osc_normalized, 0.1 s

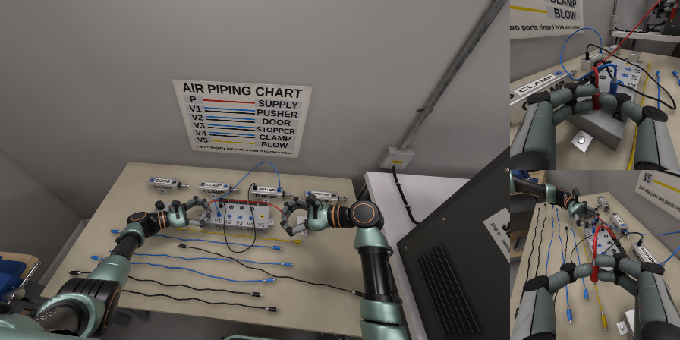R 476 -42 171, 22 84 -50, 97 -26 0, 3, tips 0 -11 128, 12 8 130, -12 10 130. L 547 219 57, 49 -85 -19, -87 -49 -2, 4, tips 0 13 130, 12 -8 131, -12 -9 131. Base. Camera 127 8 770, 66 6 -75, 10 -100 0

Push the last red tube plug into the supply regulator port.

[0.000, 0.000, 0.000, 0.000, 0.000, 0.000, 1.00, 0.000, 0.000, 0.000, 0.000, 0.000, 0.000, 0.000, 0.000, 0.000, 0.000, 0.003, 0.013, 0.000, 0.000, 0.000, 1.00, 0.000, 0.009, 0.006, 0.000, -0.012, 0.006, 0.000, -0.012, 0.003, 0.000, 0.000, 0.000]
